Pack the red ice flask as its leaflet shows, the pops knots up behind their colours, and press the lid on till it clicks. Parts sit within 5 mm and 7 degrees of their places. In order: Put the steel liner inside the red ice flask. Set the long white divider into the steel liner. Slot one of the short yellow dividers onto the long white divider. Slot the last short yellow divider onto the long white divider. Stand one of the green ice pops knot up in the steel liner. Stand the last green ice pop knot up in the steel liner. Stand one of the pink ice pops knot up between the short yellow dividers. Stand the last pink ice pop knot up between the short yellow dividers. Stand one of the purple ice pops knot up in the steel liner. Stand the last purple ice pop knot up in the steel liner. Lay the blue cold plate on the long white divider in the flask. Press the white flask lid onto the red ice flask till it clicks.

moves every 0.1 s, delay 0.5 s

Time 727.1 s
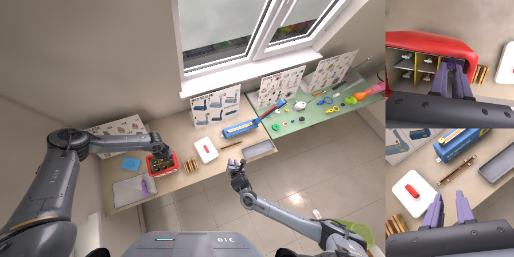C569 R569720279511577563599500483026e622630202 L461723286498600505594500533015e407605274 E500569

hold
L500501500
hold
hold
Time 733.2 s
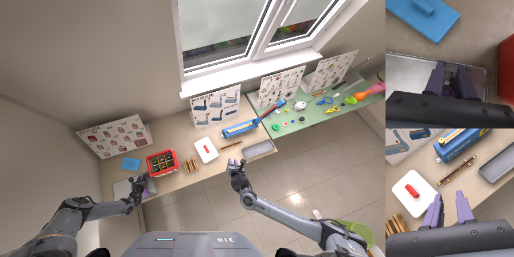C569 R569720279511577563599500483026e623630202 L407766255481579558595500532026e396637220 E500569

L500500501500500500497
L500501501500500500496
L499502502
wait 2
L500500500500500500497
hold
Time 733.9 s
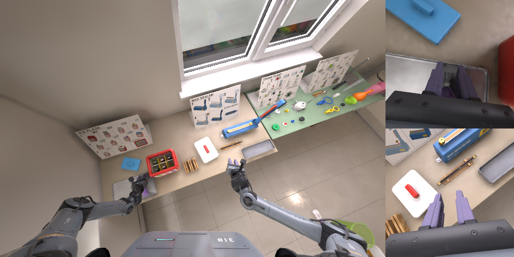C569 R569720279511577563599500483026e623630202 L407766255481579558595500532026e396638220 E500569

L500500500500500500497
hold
L500500500500500500497
hold
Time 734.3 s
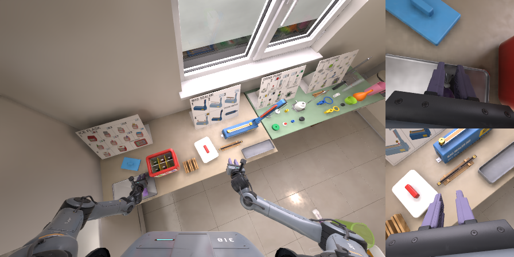C569 R569720279511577563599500483026e623630202 L406766256481579558595500532019e397638220 E500569

hold
L500491498500500500496
L501480496500500500509
L502467492
L505458486
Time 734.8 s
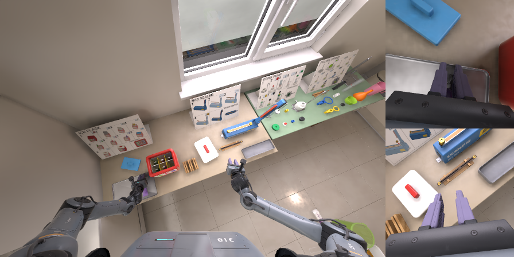C569 R569720279511577563599500483026e623630202 L406766256481579558595500532016e397638220 E500569

L507458477496500499500e470472502
L509463471491500497500e471470502
L510470468488500496500
L511477466486500495500
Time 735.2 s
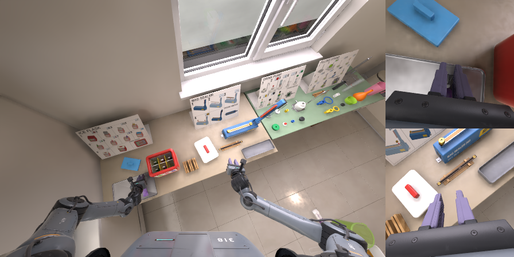C569 R569720279511577563599500483026e623630202 L407758254481580557595500532016e389632221 E500569

L512484466485501495500
L511490467485500495500
L511494470484500494500
L510497473484500494500
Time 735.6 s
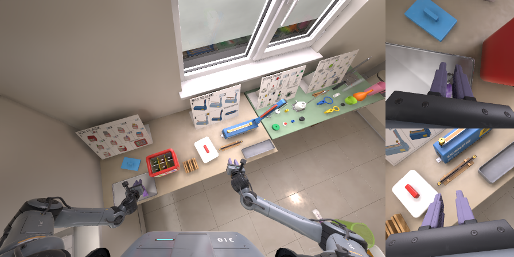C569 R569720279511577563599500483026e623630202 L411741242484586548595500532016e377619221 E500569

L508499477484500495500
L506501480485500495500
L503501488491500497500
hold
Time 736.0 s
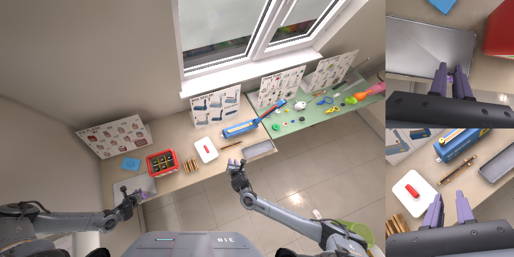C569 R569720279511577563599500483026e623630202 L416736228491596527595500532016e370610219 E500569

L500500499499500500500
hold
hold
L500490501500500500506
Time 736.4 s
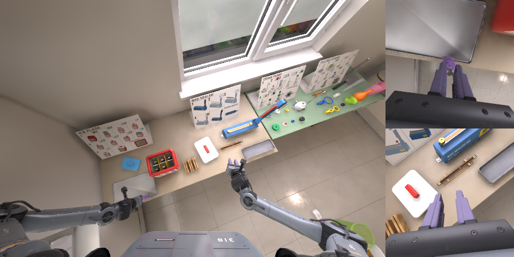C569 R569720279511577563599500483026e623630202 L418736220497600509595500532016e368607220 E500569

L501478501
L503471505
L508468509
L514464516
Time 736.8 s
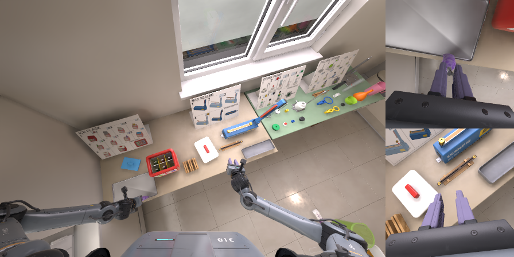C569 R569720279511577563599500483026e623630202 L418736220497600508595500532016e368607220 E500569

L517461521
L519460524
L521460523e500492513
L521459523e503496520
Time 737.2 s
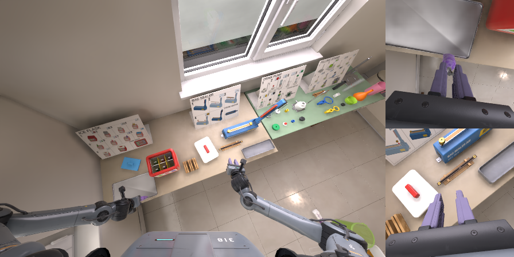C569 R569720279511577563599500483026e623630202 L420724222497600508595500532015e364599218 E500569

L521459524499499500500
L520461524
L521463526
L524467529e527511555
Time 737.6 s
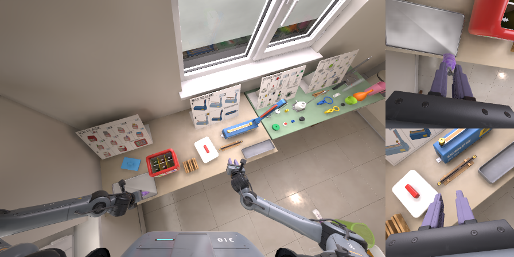C569 R569720279511577563599500483026e623630202 L428706231498600508595500532015e363593221 E500569

L527472533e534500565
L530479536e540489567
L532486537e542480562
L533493538499500501500e543476555
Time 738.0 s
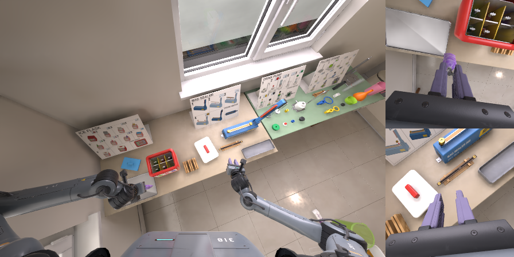C569 R569720279511577563599500483026e623630202 L438689242498600507595499532015e367595234 E500569

L533498538e541474546
L531500534500499500500e539474537
L526500529e533478527
L516503518e518489514
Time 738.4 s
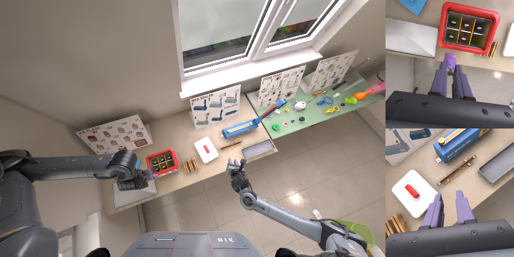C569 R569720279511577563599500483026e622631202 L450679257497600507595500532015e382592261 E500569

L507506508e508498505
L502505502e502502501
L501503501
hold
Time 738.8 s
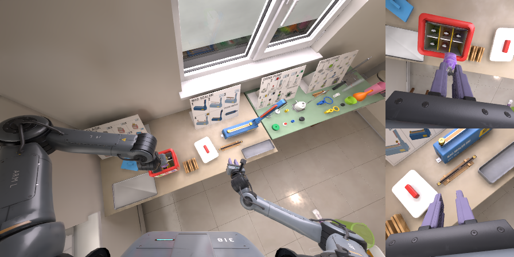C569 R569720279511577563599500483026e622631202 L463679273496600507594501533015e400581278 E500569

hold
hold
L499509500
L499520499499500501500
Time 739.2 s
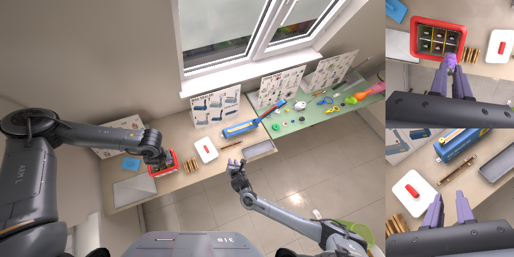C569 R569720279511577563599500483026e623631202 L465681275497600507594501533015e402581280 E500569

L499525499
L500526500
L500530499
L500535499
L500540500e507521496
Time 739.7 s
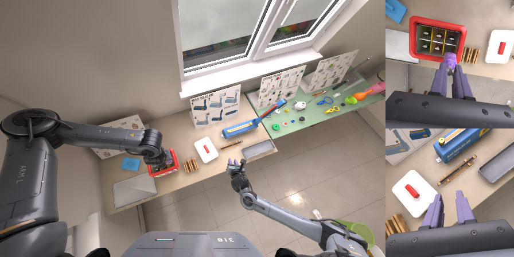C569 R569720279511577563599500483026e623630202 L465683275496600507594501533015e402584279 E500569

L500544500e509522496
L501545500
L500543499
L500534499
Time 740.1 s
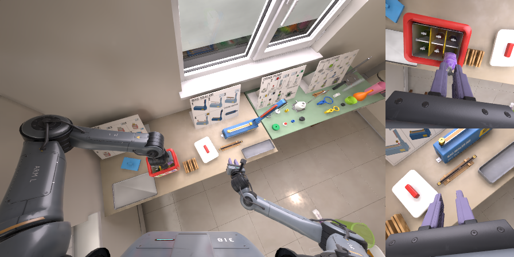C569 R569720279511577563599500483026e623630202 L465696274495600506594502533015e404592278 E500569

L500526500
L500520500
L500515500
L500512500
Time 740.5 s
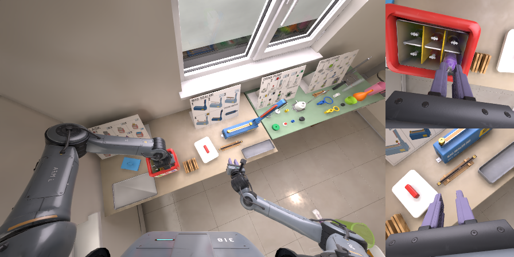C569 R569720279511577563599500483026e623630202 L465716274495600506594502533015e409603276 E500569

L500510500
L500507500
L500503500
hold
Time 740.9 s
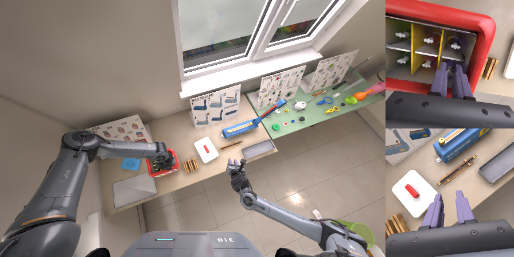C569 R569720279511577563599500483026e623630202 L465727274496600506594502533015e411608274 E500569

L500500500
hold
hold
L500500500500500500510
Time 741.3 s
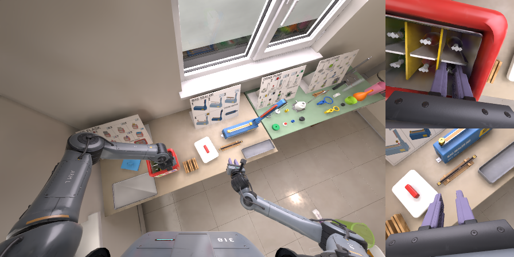C569 R569720279511577563599500483026e623630202 L465731274496600506594502533015e412610273 E500569

L500500500500500500503
hold
hold
L501500500500500500496
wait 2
L500500500
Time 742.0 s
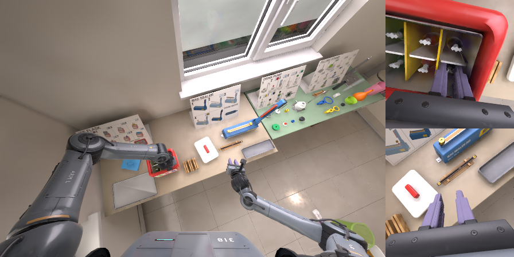C569 R569720279511577563599500483026e623630202 L465731274496600506594502533024e412610273 E500569

hold
hold
L500494500
L500487500
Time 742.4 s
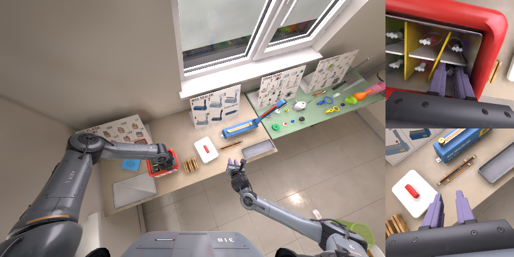C569 R569720279511577563599500483026e623630202 L465731274496600506594502533020e412610273 E500569

L499484501e496489505
L498484502
L490490505
L481497509500500499500
L476500512501500499500
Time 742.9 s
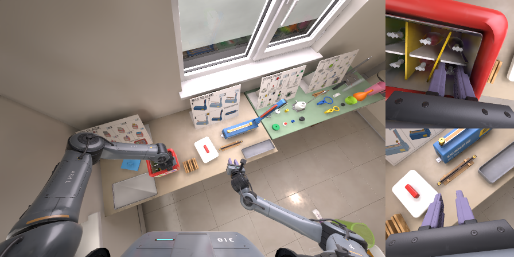C569 R569720279511577563599500483026e623630202 L465729274496600506594502533020e411609274 E500569

L474501513
L478501510501500499500
L483500508
L490500505e489501492
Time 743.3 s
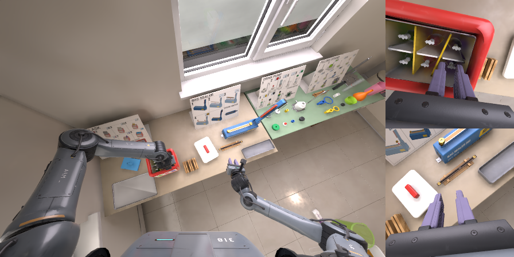C569 R569720279511577563599500483026e623630202 L462724276496600506594502533020e407604274 E500569

L496500503e492504492
Le496503495
hold
hold
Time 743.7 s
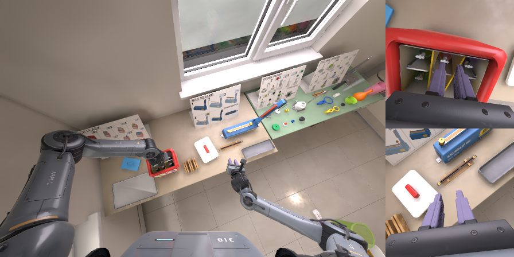C569 R569720279511577563599500483026e623630202 L452724281497600507594500533020e399601271 E500569

L499500503
L498500505
L499500504
L500500502
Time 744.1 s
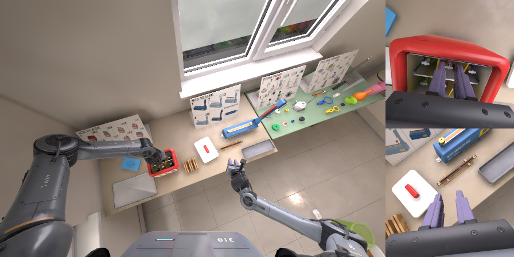C569 R569720279511577563599500483026e623630202 L450724282497600507594500533020e397602269 E500569

L500500502
L499500503
hold
L499499503
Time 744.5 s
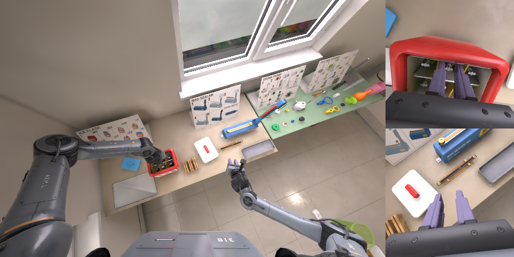C569 R569720279511577563599500483026e623630202 L450724283497600508594500533020e397602269 E500569

L499499503
L499500504
hold
hold
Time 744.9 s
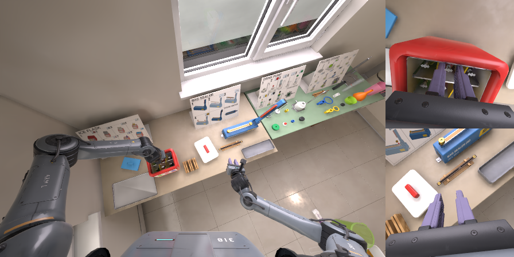C569 R565720278511577563598500483026e618631201 L445725283497600507595500532020e393603269 E500569

hold
L500499501501500500515
hold
L500500500
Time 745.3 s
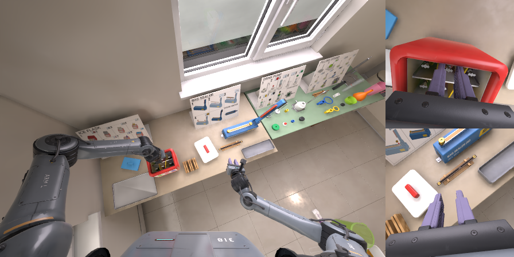C569 R569720279511577563599500483026e622630202 L449725284497600507594500533020e398602270 E500569

L500500499
L502500500
L503500501
L507500502
L511500503
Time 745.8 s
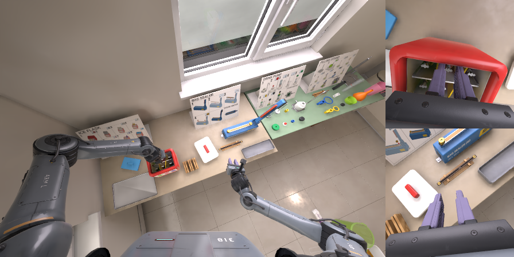C569 R569720279511577563599500483026e622630202 L449724284498600508594500533020e397602269 E500569

L512500503
L509500502
L505500501
L503500500
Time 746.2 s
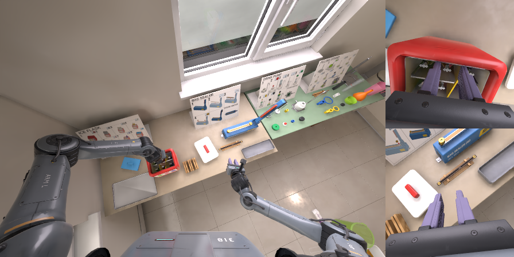C569 R569720279511577563599500483026e622630202 L451725284498600508594500533035e398603270 E500569

hold
hold
hold
L500504499
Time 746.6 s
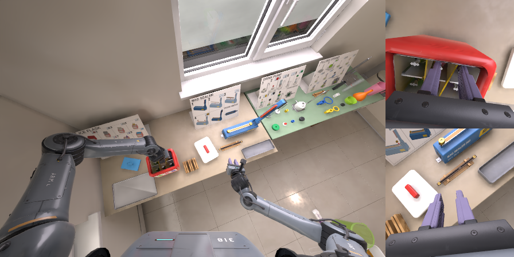C569 R569720279511577563599500483026e622631202 L455725285497600508594500533035e401604271 E500569

L500507499
L501508498
L501506499
L500504499
L500503499
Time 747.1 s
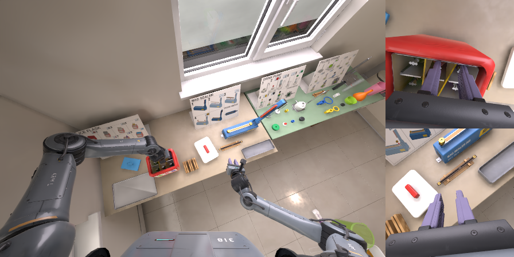C569 R569720279511577563599500483026e623630202 L455725285497600508594500533035e402605271 E500569

hold
hold
hold
L500500500500500500497
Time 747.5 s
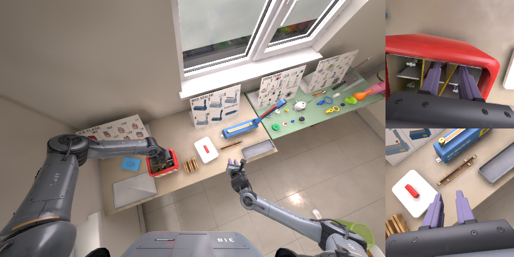C569 R569720279511577563599500483026e623630202 L456728284497600508594500533035e403606271 E500569

L500500500500500500496
hold
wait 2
L500500500500500500497
hold
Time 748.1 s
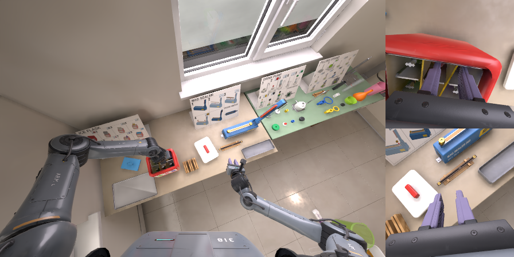C569 R569720279511577563599500483026e623630202 L456728284497600508594500533035e403607271 E500569

L500500500500500500497
hold
L500500500500500500497
hold
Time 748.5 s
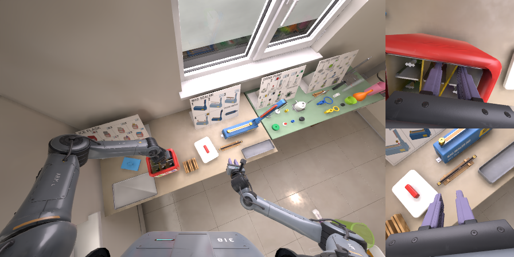C569 R569720279511577563599500483026e623630202 L456728284497600508594500533028e403607271 E500569

L500500500500500500497
hold
L500500500500500500497
hold
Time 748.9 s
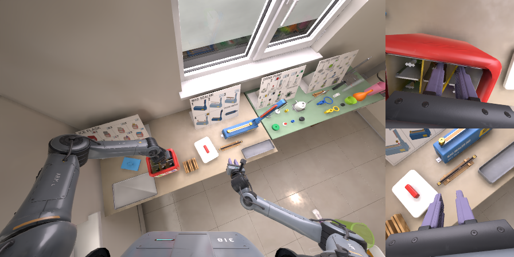C569 R569720279511577563599500483026e623630202 L456728284497600508594500533022e403607271 E500569

L500500500500500500497
hold
L500500500500500500497
hold
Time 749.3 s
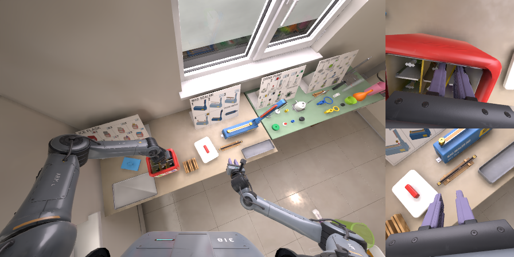C569 R569720279511577563599500483026e623630202 L456728284497600508594500533016e403607271 E500569

L500500500500500500497
hold
L500500500500500500497
hold
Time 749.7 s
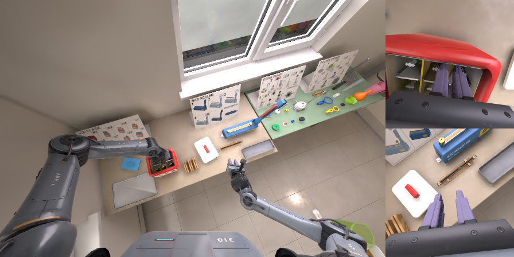C569 R569720279511577563599500483026e623630202 L456728284497600508594500533010e403607271 E500569

hold
L500500500500500500522
hold
hold
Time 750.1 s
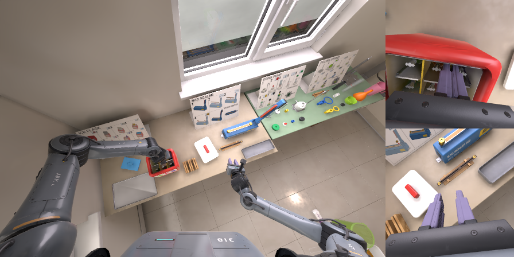C569 R569720279511577563599500483026e623630202 L456728284498600508594500533002e403607271 E500569

hold
hold
hold
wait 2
L499499502
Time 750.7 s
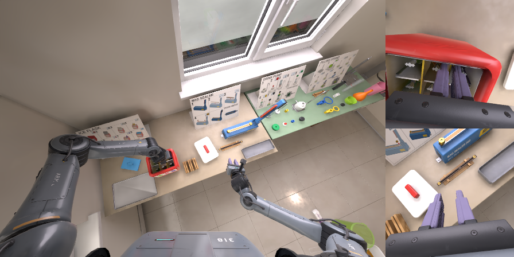C569 R569720279511577563599500483026e623630202 L456728284498600508594500533024e403607271 E500569

L498498505
L498499505
L499500503
hold
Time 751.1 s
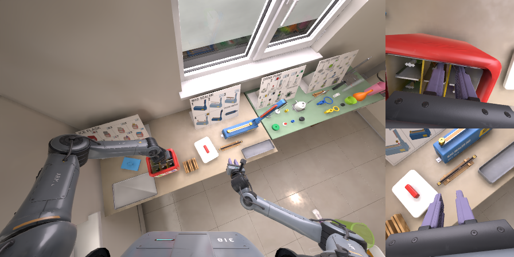C569 R569720279511577563599500483026e623630202 L456728284498600508594500533024e403607271 E500569

L499499503
L499499504
hold
hold
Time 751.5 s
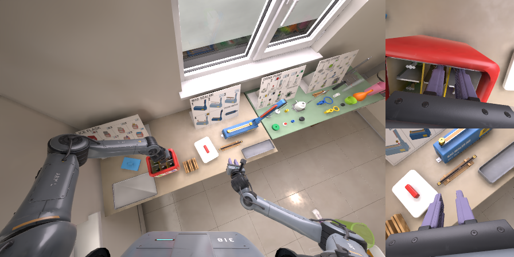C569 R569720279511577563599500483026e623630202 L455728285498600508594500533024e403606271 E500569

hold
L499499503
L499498503
L499497503
